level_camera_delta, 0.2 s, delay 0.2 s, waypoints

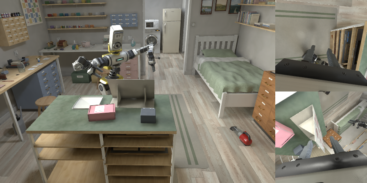R -340 576 1613, 65 69 33, 8 -49 87, 58. L 171 743 2153, 18 97 -19, -28 -13 -95, 41. Base. Camera 1704, -1 42 91, 100 3 0

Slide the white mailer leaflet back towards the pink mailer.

R489498544500500500506 L500500500 B500500500
